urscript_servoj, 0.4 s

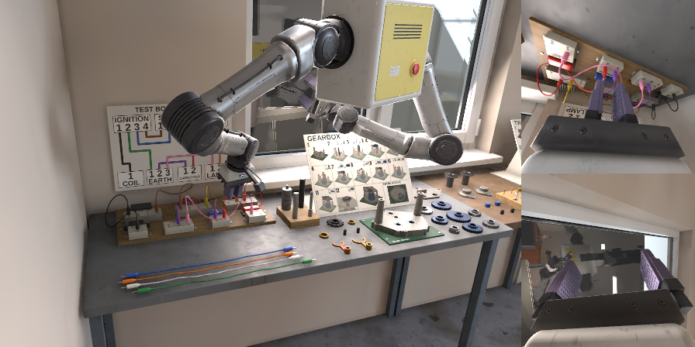R joints -33 6 -35 139 34 18 6, 283 -63 1185, 85 20 48, -52 38 76, 94. L joints 7 69 -63 133 17 -61 63, 264 298 908, 32 -6 -95, 19 98 0, 17. Torso joints 501. Base. Camera -616 1081 1411, 65 -67 -35, -71 -70 3
servoj([-0.5779, 0.1033, -0.6075, 2.4276, 0.5970, 0.3100, 0.0994]) # right
rq_move(0) # right
servoj([0.1288, 1.2119, -1.1074, 2.3143, 0.2887, -1.0594, 1.1043]) # left
rq_move(209) # left
set_torso([0.501])
set_base([0.000, 0.000, 0.0000])

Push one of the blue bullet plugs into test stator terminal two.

servoj([0.1277, 1.2058, -1.0666, 2.3573, 0.6090, -1.2809, 1.2978]) # left
set_base([0.000, 0.000, 0.0003])
